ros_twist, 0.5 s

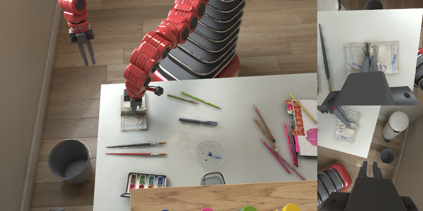R 666 5 132, 20 28 -94, 82 -57 0, 16. L 671 226 15, 13 -12 -98, -66 -75 0, 4. Camera 1017 752 1110, -34 -37 -86, -68 73 -5

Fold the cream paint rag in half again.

right_twist: {linear: {x: 0.000, y: 0.001, z: -0.001}, angular: {x: 0.00, y: 0.00, z: 0.00}}
right_gripper: {position: 0.016}
left_twist: {linear: {x: 0.011, y: 0.012, z: 0.051}, angular: {x: 0.13, y: -0.12, z: 0.00}}
left_gripper: {position: 0.005}
